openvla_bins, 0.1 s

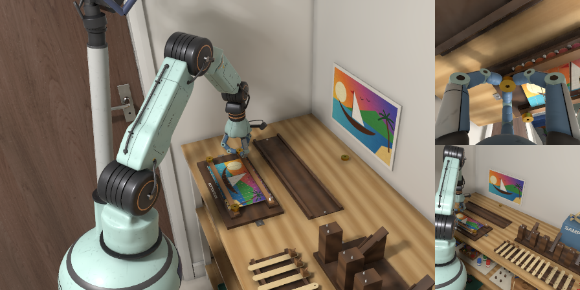R 83 31 1574, 9 84 54, -61 48 -64, 21, tips 0 -19 132, 16 9 132, -16 9 132. Base. Camera 1691, -10 -84 -54

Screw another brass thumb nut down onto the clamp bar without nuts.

128 129 128 132 163 151 10 128 128 128 128 128 128 128 128 128 128 128 128
